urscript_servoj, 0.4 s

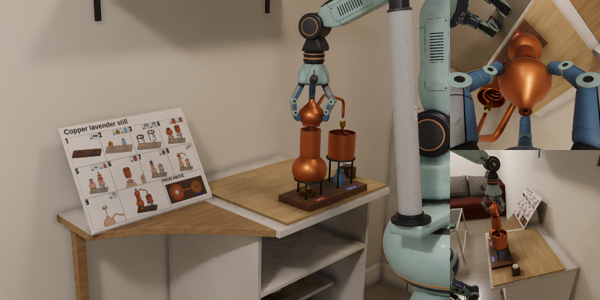R joints -14 -10 119 -2 63 4, 312 77 278, 0 0 -100, 98 19 0, 72, tips 0 -44 147, 39 22 146, -38 22 146. Torso joints 256. Base. Camera -761 1359 640, 72 -64 -27, -66 -75 0
servoj([-0.2465, -0.1783, 2.0808, -0.0367, 1.0922, 0.0658])
rq_move(126)
set_thumb([0.000, -0.044, 0.147])
set_index([0.039, 0.022, 0.146])
set_middle([-0.038, 0.022, 0.146])
set_torso([0.256])
set_base([0.000, 0.000, 0.0000])

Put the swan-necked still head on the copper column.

servoj([-0.2488, -0.1718, 2.1028, -0.0457, 1.0588, 0.0819])
rq_move(152)
set_thumb([0.000, -0.035, 0.146])
set_index([0.027, 0.016, 0.145])
set_middle([-0.026, 0.017, 0.144])
set_base([0.000, 0.000, -0.0001])
